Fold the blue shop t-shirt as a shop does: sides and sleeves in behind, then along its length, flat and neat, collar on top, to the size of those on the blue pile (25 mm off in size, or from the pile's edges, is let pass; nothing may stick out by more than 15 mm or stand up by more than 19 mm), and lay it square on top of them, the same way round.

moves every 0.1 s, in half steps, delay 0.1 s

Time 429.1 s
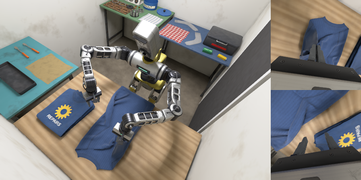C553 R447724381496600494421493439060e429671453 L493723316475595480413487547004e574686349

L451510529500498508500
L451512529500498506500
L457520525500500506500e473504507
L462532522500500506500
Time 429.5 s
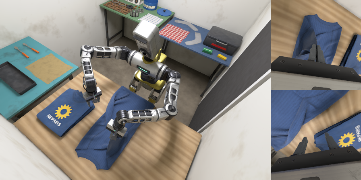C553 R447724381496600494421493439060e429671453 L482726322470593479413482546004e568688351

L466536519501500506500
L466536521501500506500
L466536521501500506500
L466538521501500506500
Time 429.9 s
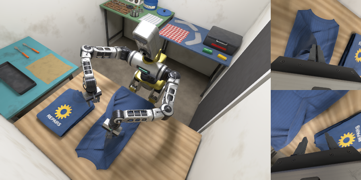C553 R447724381496600494421493439060e429671453 L474734326467592480414479546004e563691352

L464538519500500506500
L466536519499500504500
L475534515501500504500
L482536509
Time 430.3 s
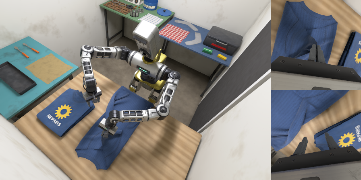C553 R447724381496600494421493439060e429671453 L467742330463591480415476546004e558696354

L487536505500500502500
L485536508501500504500
L485536508
L485536508499500502500
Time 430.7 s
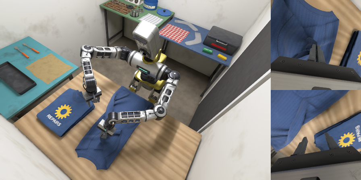C553 R447724381496600494421493439060e429671453 L463751332461590481415473545004e555702356

L485536508499500502500e494512508
L487534507501500504500
L493520504
hold
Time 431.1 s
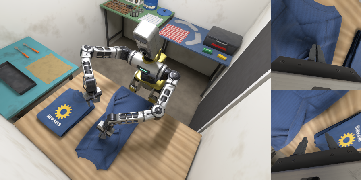C553 R447724381496600494421493439060e429671453 L460757333460589481415472545004e553705357

hold
hold
L500500500
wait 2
L500504500
L498508500
L498510500498498499500
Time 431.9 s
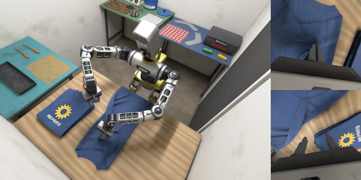C553 R447724381496600494421493439060e429671453 L460758333460589481415472545004e553705357

L498510500498498499507
L498506500500500500500
L498502500500500500513
hold
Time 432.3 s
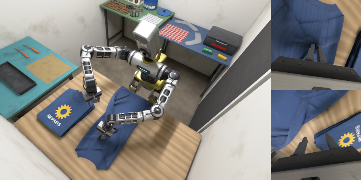C553 R447724381496600494421493439060e429671453 L460759333460589480415472545021e553705358

L499500502500500500500
L493500504
L488500509500500502500
L486500510
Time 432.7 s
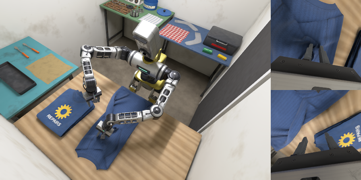C553 R447724381496600494421493439060e429671453 L459759334460589480415472545022e552705358

L486500510500500502500
L486500510500500502500
L486500510500500502500
L486500510500500502500
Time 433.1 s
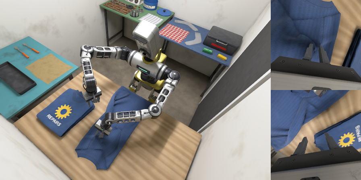C553 R447724381496600494421493439060e429671453 L456759336459589480415471545022e549706360

L486500510500500502500
L486500510
L488500509500500502500
L486500510
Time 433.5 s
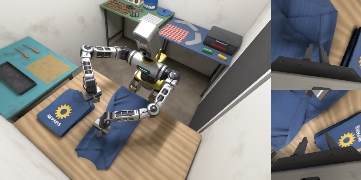C553 R447724381496600494421493439060e429671453 L452759338458588480416470544022e547706362

L488498509500500502500
L494486508
L499472504
L503464503
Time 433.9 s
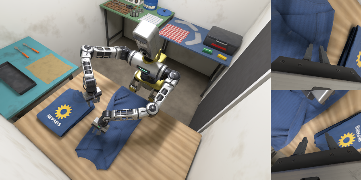C553 R447724381496600494421493439060e429671453 L451757340457588480416469544022e545706362

L507468502500500500496
L521476493497508495500e517480485
L535486485493516489495e524482482
L544492479492520485500e524484482
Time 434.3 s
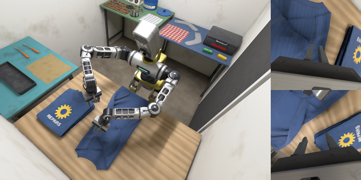C553 R447724381496600494421493439060e429671453 L454751339458589480417472548013e548702360

L544492479492520485496
L544492479492520485500
L546492478493520487500
L544492479493520487500
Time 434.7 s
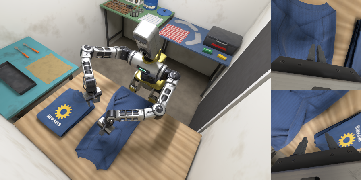C553 R447724381496600494421493439060e429671453 L464749335465592481423484562008e553699356

L542492479493520487500
L536500481493520489500
L531508482496520491503
L529512483496518493503
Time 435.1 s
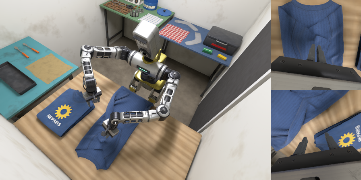C553 R447724381496600494421493439060e429671453 L473749330470594481433493574008e560698353

L527512483496518493497
L527512483496520493500
L525512485497518495500
L516508492497510497500
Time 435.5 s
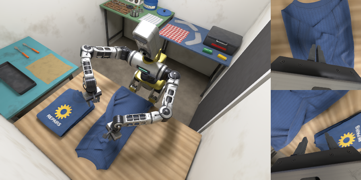C553 R447724381496600494421493439060e429671453 L479751327472595483444499583005e564699352

hold
hold
hold
hold
R498500492498504500497 L510482498493512498506
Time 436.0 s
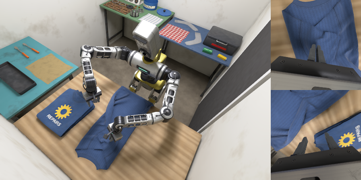C553 R447724381496600494421493439060e429671453 L480752326473595483446500584005e565699352

R497500486494510501495 L519466495488522495512
R496500483492514500500 L525460494486526493500e520470491
R494500483492514500500 L523460494486528493507
R494500483492514500500 L523460494484528494500
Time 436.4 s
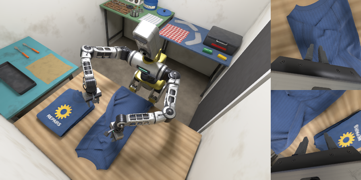C553 R446724378495599491418491444055e430671453 L483746326474594480458508590017e569695350

R496500483492514500495 L524460496484526494506
R496500483492512500500 L523460494485526491500
R496500483492512502500 L524460496485526491505
R497502480494512500500 L527468501485526491500
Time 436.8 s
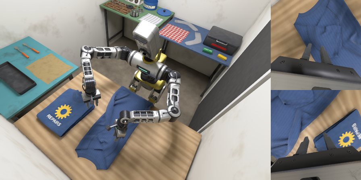C553 R445724374494599485412488453050e430672452 L489737325474593474478520595030e574690349

R500506477496512499495 L532478504484526492505
R502508475496512499500 L535482508484526492500
R502508475496512499500 L535482508485528491505
R500508477495512497500 L533482508485528491500
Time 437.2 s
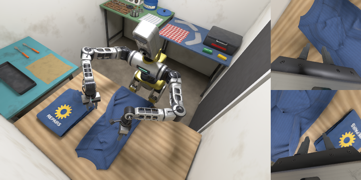C553 R445726369493598482408487463045e431673448 L496731326474591467502534594045e583686348

R500508477495510497495 L533482508483526490505
R500506475496512499500 L535482508483526490500e537482501
R502506475496512499500 L535480508484526492505
R502508475496510499500 L533480508484526492500
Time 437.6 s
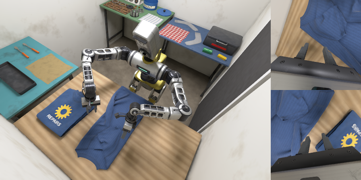C553 R445727363493598479405487472040e433674445 L504727328473588462523545586055e591683349

R502508477496510499495 L533482508483528490505
R502508477495512497500 L533482508485528489500
R500506477495512497500e509498487 L533482508485524491500
R500504485 L520488505491514496500
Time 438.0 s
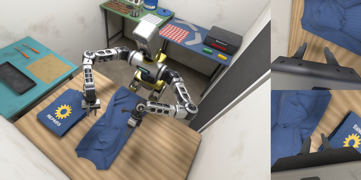C553 R446729359493597477403488480035e435675442 L510723330472586457541551575060e597682350

hold
hold
hold
hold
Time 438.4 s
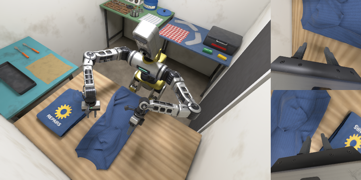C553 R446729357493597476402488482035e436674441 L512722331470585456547553570060e600681350

B495500500
B486500500
B475500500
B466500500
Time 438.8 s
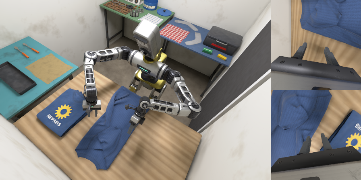C553 R449729362493597476402488482035e439674446 L515722335471585456547553571060e603681355

B458500500
B450500500
B444500500
B439500499
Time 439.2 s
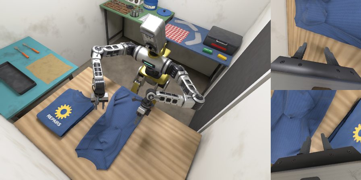C553 R459729377493597476402488482035e447674458 L525722350471585456547553571060e611681367

L500500500 B435500499
B433500500
B432500500
B433500500
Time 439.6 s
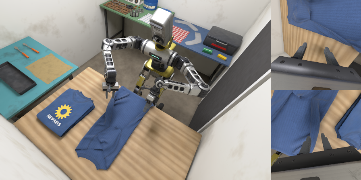C553 R474729401493597476402488482035e462674481 L541722374470585456547553570060e627681390

B435500500
B439500500
B445500500
B451500500
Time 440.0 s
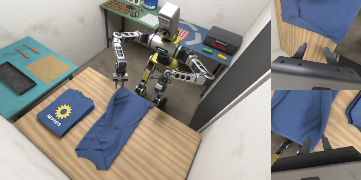C553 R490729424492597476402488482035e478674505 L556722397470585456547553570060e642682414

B459500499
B467500499
B476500500
B486500500
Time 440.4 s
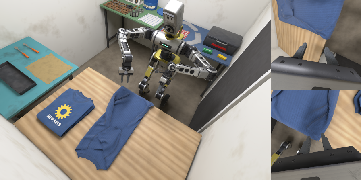C553 R499729439492597476402488483035e488674521 L565722412470585456547553570060e652681430

hold
hold
hold
hold
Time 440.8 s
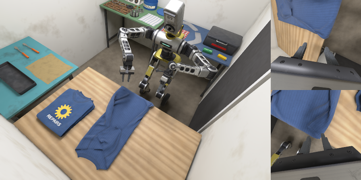C553 R500729440493597476402488483035e490674524 L566722413470585456547553570060e654682433

hold
hold
R503510497500502498500 L505516505491500506503
R506520492501504496500 L511532510484500512504
R508524492501504496500 L511538512481500513500
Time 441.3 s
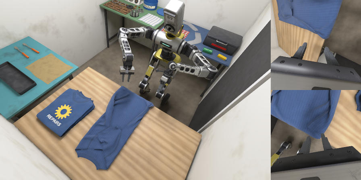C553 R500730440493597476402489483035e490675524 L567723414469583453546556569061e655682433

R508522492500504494500 L511536512481500513500
R506522492500504494500 L510536514481500513500
R508522492499504496500 L511538512481500513504
R508524492499506496500 L511538512481500515500
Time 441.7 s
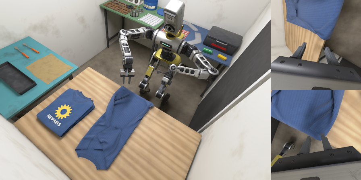C553 R502736438497597477401493486035e491679521 L569732417461570441539571558068e662690433

R508524492500506494500 L512536514481500515500
R508522490500504494500 L511536512481500513500
R508522490501504496500 L511536510481500513505
R506522492499504496500 L507538511481500513500
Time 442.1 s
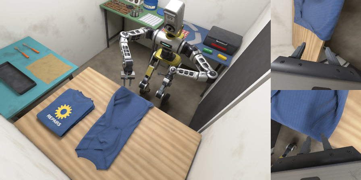C553 R504740436499597478401497490035e492681520 L571739419455558432532581548068e664696434

R508524492499504494500 L502540510481500513500
R506522492501504496500 L500540508479500516500e488538503
R506518492502504500500 L502540508479500516505
R504518493500504500500 L502538508479500514500
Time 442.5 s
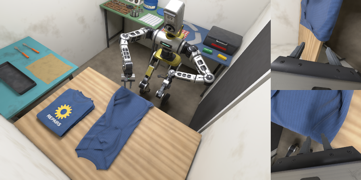C553 R506745434502598478400500493035e493685517 L572749422449540424522592533078e663707435

R504518493500506500497 L502538508481500513500
R504518493 L500538508481500515500
R504518493500504500500e508502490 L500540508479500516505
R504518493502506500500 L500540510479500514500
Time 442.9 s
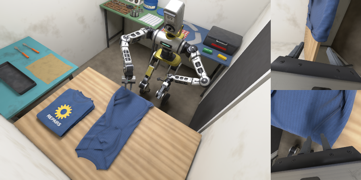C553 R507749433501598478400500497032e495686515 L573757423446523419512597519083e660717437

R504518493 L502540510481500513500
R507520494500504502500 L502540508481500513500
R505516495500504502500 L502536508481500513500
R503510495 L501522506488502509500
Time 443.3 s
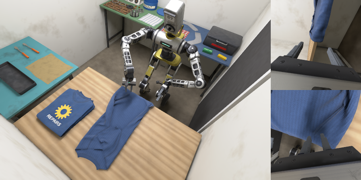C553 R508753431500598479400500500032e497688513 L573766425445504417503600503083e655726440

L500508502497502503503
hold
hold
hold
